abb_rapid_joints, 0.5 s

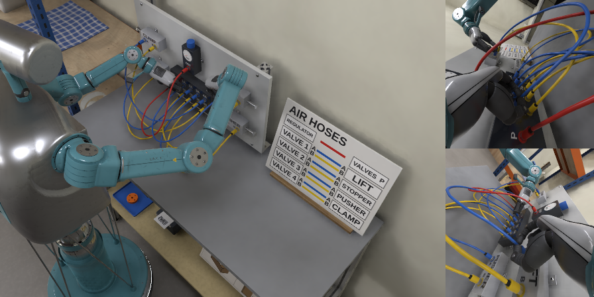R joints 71 28 -38 68 80 -85 -63, 604 -188 256, 24 0 -97, 9 100 3, 0, tips 19 37 107, 21 54 109, 7 45 64. L joints 46 8 -24 74 61 -64 -72, 603 36 150, 44 -23 -87, -7 95 -29, 0, tips 17 -37 107, 19 -53 109, 7 -44 66. Torso joints 360. Base. Camera -199 -973 1337, 46 44 -77, 69 -72 0
T_ROB_R: MoveAbsJ [70.5,28.2,-38.2,68.3,80.2,-84.6,-62.9], vmax, fine, tool0;
T_ROB_R: g_MoveTo 0.0;
T_ROB_R: Set_thumb [19.2,37.3,106.9];
T_ROB_R: Set_index [20.8,53.6,108.6];
T_ROB_R: Set_middle [6.5,44.6,64.5];
T_ROB_L: MoveAbsJ [45.7,8.3,-23.8,74.3,61.5,-64.0,-71.5], vmax, fine, tool0;
T_ROB_L: g_MoveTo 0.0;
T_ROB_L: Set_thumb [16.7,-36.9,107.2];
T_ROB_L: Set_index [18.8,-53.2,108.8];
T_ROB_L: Set_middle [6.8,-43.8,65.6];
Set_torso [360.4];
Set_base [0.0,0.0,0.0];

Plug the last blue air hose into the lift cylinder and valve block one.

T_ROB_R: MoveAbsJ [70.4,28.3,-38.2,68.5,80.2,-84.6,-62.7], vmax, fine, tool0;
T_ROB_R: g_MoveTo 6.4;
T_ROB_R: Set_thumb [17.3,31.4,106.4];
T_ROB_R: Set_index [17.8,62.3,107.5];
T_ROB_R: Set_middle [6.5,43.6,73.6];
T_ROB_L: MoveAbsJ [45.6,8.4,-23.8,74.6,61.4,-64.0,-71.4], vmax, fine, tool0;
T_ROB_L: g_MoveTo 6.3;
T_ROB_L: Set_thumb [17.6,-32.2,106.2];
T_ROB_L: Set_index [17.8,-61.9,107.8];
T_ROB_L: Set_middle [5.8,-43.5,72.2];
Set_base [0.1,0.0,0.0];
